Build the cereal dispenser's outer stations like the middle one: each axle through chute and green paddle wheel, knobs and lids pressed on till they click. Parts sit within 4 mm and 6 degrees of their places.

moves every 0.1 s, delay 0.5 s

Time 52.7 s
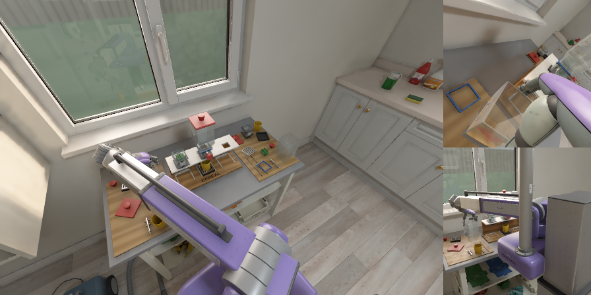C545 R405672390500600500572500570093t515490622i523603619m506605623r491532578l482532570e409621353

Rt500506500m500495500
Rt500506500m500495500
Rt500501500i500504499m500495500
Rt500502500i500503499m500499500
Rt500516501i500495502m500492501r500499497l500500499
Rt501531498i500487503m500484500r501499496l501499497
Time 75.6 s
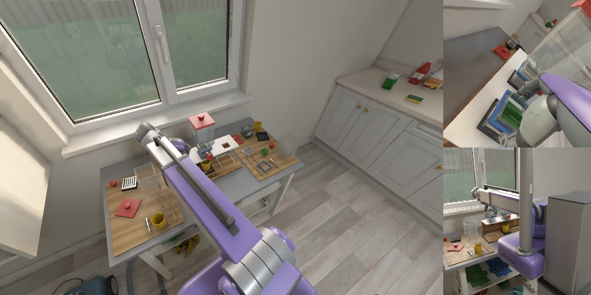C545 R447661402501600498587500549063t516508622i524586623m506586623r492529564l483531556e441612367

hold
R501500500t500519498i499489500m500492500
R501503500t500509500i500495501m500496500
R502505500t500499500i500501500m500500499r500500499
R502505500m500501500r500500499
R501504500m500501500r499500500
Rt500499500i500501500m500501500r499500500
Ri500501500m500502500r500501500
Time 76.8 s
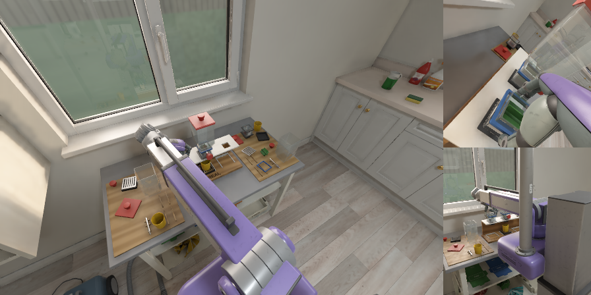C545 R447663402502600498587500549067t515506622i524588623m506588623r492529564l483531556e441613367

R502476499t500501500r500501503l500500506
R502476499r500501503l500502507
R501485500r500501503
R501493500r499501503l500502505
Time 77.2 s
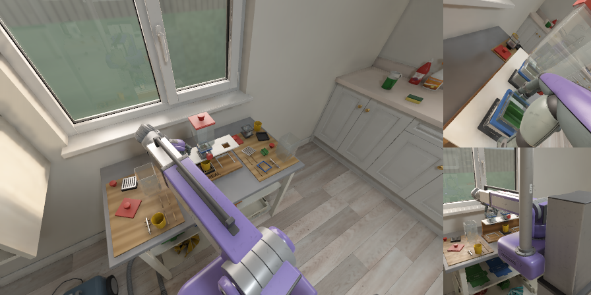C545 R447662402503600498587499549077t515501622i524593622m506593623r492530569l483531561e440613367

Ri500499500r500500502l500501502
Rr500500502l500501502
hold
Ri499501500m500499500
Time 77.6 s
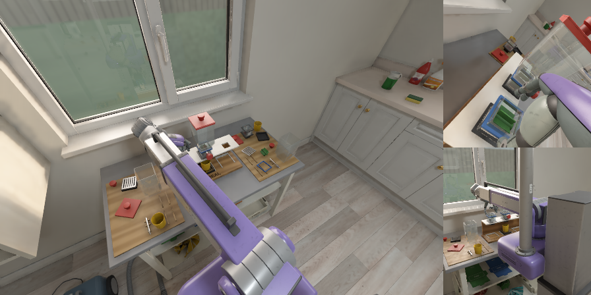C545 R447654402502600498587499549077t514502622i524593622m506593623r492531574l482531567e441607367

Rt500497500i497504499m499488499l501500501
Rt501493500i495507498m499467491
Rt500490500i493509497m499454477
Rt500491500m501458471
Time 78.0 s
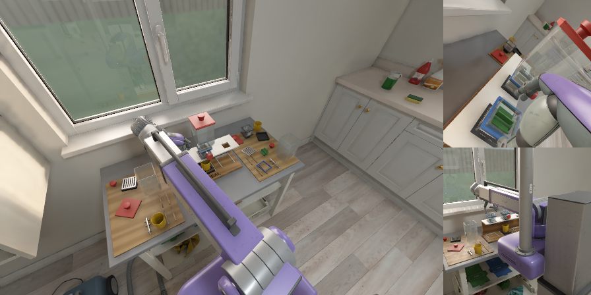C545 R447653402503600498587499549076t514502622i524592622m506593623r492532578l481533570e440606367

Rm501477478
Rm500492489
Rm501496493
Rm500497493
R495500506500500501500t500501500
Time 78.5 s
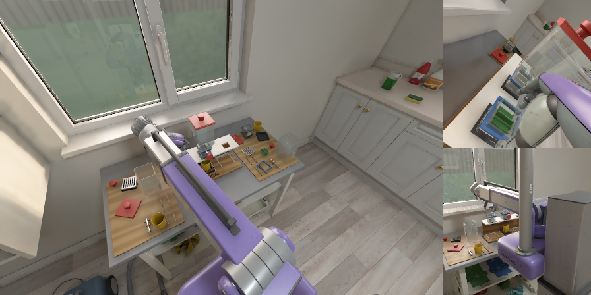C545 R447654402503600498587499549068t515494622i518601620m505554609r492532578l482532571e440606367

R483501516501498501500t501512502i500489503m500498496r500499498l501500499
R470503525503497502500t500501500i499499500m500500499r500499500l501500500
R460505528504497502500t500507501i499493502r500500499
R454508526505498502500t500496499i500504499r500500501l500500501
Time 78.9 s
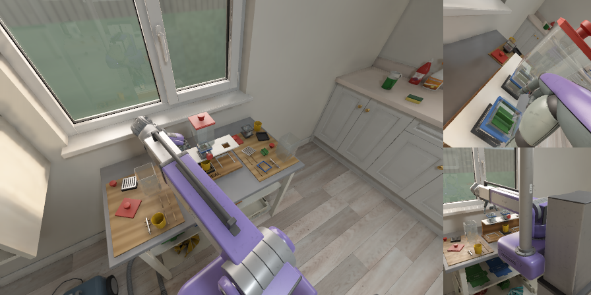C545 R447654402503600498587499549066t514490622i516603619m506539592r492532578l482532571e440606367

R450511522506498502500
R448514517507499503500i500504499
R448516512507500503500
R449517508507501503500r500500499
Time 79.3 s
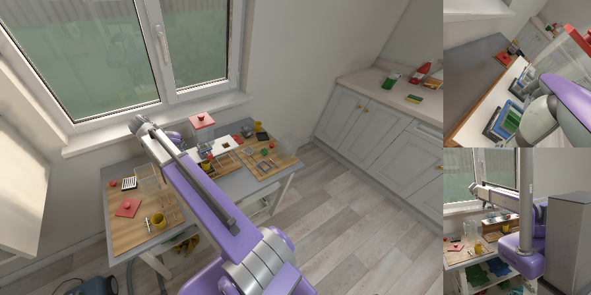C545 R441654407502600500586499551055t515497623i516597621m506536586r492531578l482532570e435606371

R448520504508501504500
R450523499508502504500
R450525494509504505500
R452527490510505505500
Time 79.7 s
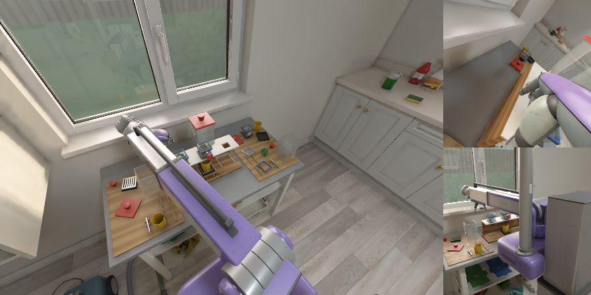C545 R422659417499600507585497553060t515494623i516600620m506537586r492531579l482532571e419611378

R455528485511505506500
R459532479512506506500
R464533474512507507500
R469535469513508508500
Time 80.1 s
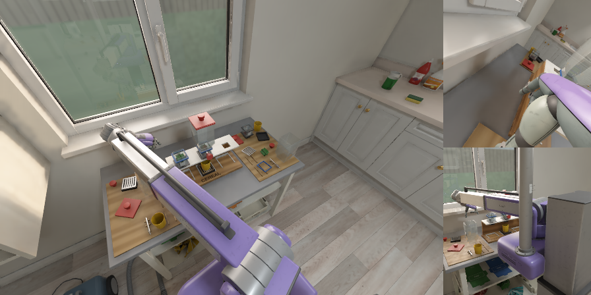C545 R402667419496598517586495551061t515493622i515601619m506537586r492531578l482532571e401619377

R475536464513509508500
R482536460514509508500
R488535457514508509500
R495531464511506508500
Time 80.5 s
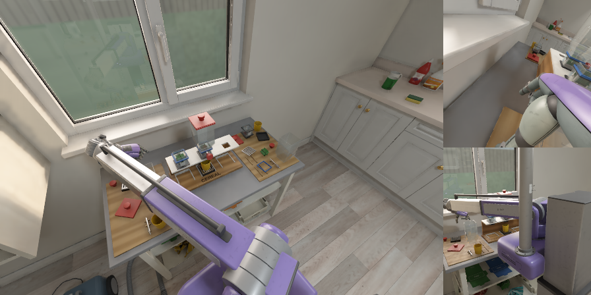C545 R383678415491595531590494543061t515493622i515601619m506537586r492531578l482532571e385631369

R499527477506504505500
R501520490503502502500
R501509497
R501502499
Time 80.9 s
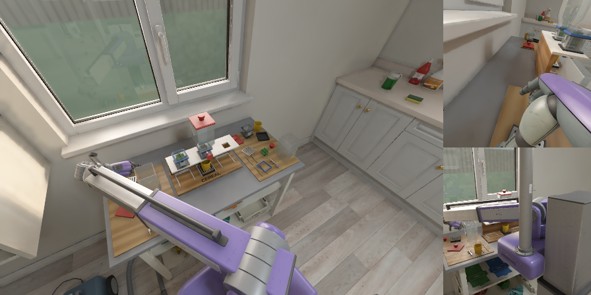C545 R372692402487586549595496532061t515493622i515601619m506537586r492531578l482532571e375647354

hold
hold
hold
hold
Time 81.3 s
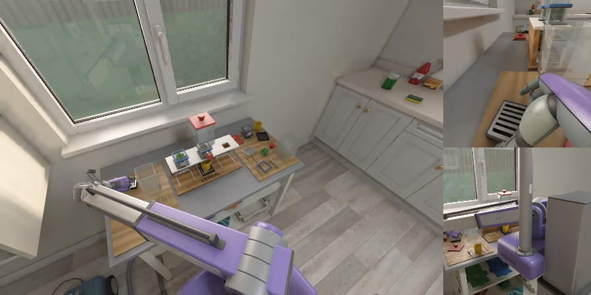C545 R370704392484578560597500526061t515493622i515601619m506537586r492531578l482532571e374660342

R501498500
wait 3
R502505500
R502511500
R502513501499500500500
R502510501
hold
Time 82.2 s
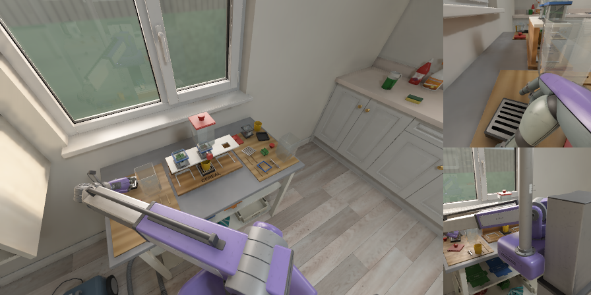C545 R370704392484579560597500526061t515493622i515601619m506537586r492531578l482532571e374660342

hold
hold
Ri500499501
Rt500503499i500496501
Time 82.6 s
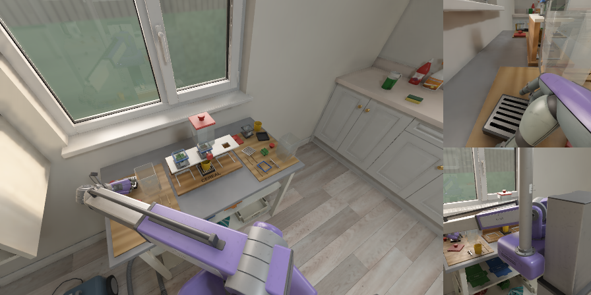C545 R370708392484579559597500526061t515493622i515601619m506537586r492531578l482532571e374663342

hold
Rt500504500i500496501
Rt500506500i500499500
hold
Rt500505500
Rt500505500i500502500
Ri500502500
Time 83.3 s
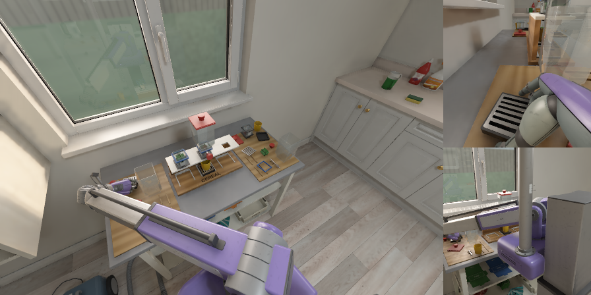C545 R371709392484579559597500526056t515496622i515597620m506537586r492531578l482532571e375664343

Rt500504500
Rt500504500i500497501
Rt500498500i500496501
Rt500499500i500499500
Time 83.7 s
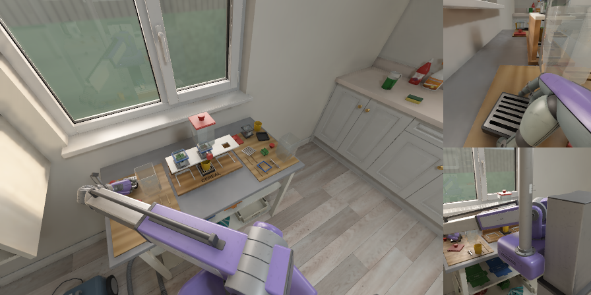C545 R371709392484579559597500526050t515501622i515596620m506537586r492531578l482532571e375664343

Rt500509500i500492502m500499498r500499498l501500499
Rt501519499i501483502m501498496r500499496l502499496
Rt501524498i501477502
Rm500498496r500499496l502499496
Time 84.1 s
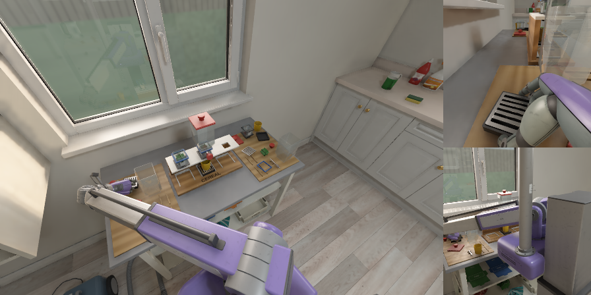C545 R371709392484579559597500526048t515504622i515598620m506537586r492531578l482532571e375664343

Rt501523498m500498496r500499496l502499496
Rm500499496r500499496l501499496
Rm500499496r500499496l501499496
Rm500499496r500499496l501500497
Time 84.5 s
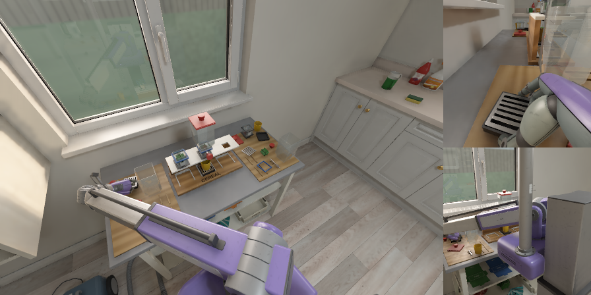C545 R371709392484579559597500526046t515505622i516595621m506535584r492531576l482531568e375664343

Rm500499496r500499496l501500497
R501493500m500499496r500499496
R501480500m500499496r500499496l500500498
R501465500
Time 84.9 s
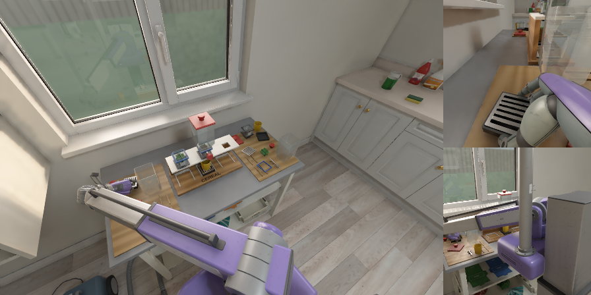C545 R371709392484579559597500526044t515505622i516595621m507533579r492529572l484530563e375664343

R502451499t502523498m500500497r500500497l500501499
R502444499
R501438500
R501438500m500501499r499501498l500501499
R501438500
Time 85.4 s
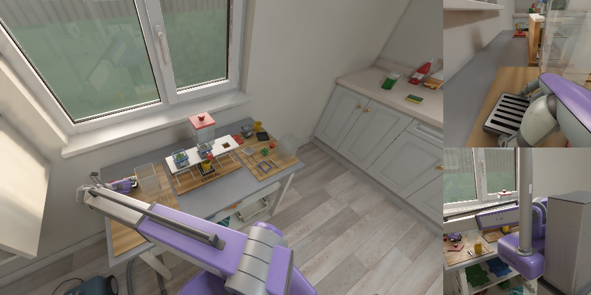C545 R371705392484579559597500526043t514505622i516595621m507532573r492528567l484530559e375658343

R502438500
R502439500
R502446500
R501458500
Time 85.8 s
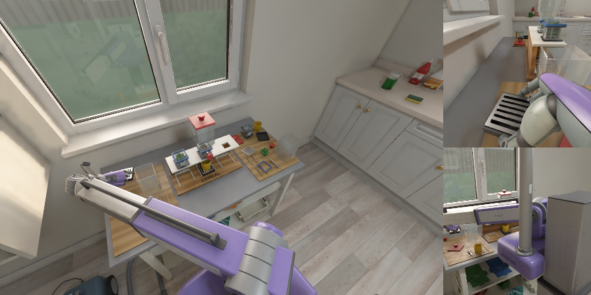C545 R371686392484579559597500526044t515505622i516595621m507532571r492528566l483530558e375644342

R501474500
R501487500
hold
hold
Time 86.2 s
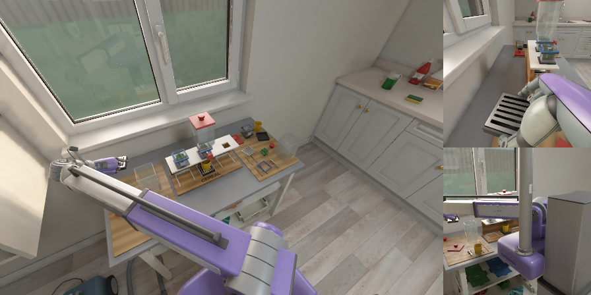C545 R371663392484579559597500526044t515505622i516595621m507533570r492529565l483531556e376624342

Rt503523498i500479502r500500498
hold
hold
B497500500
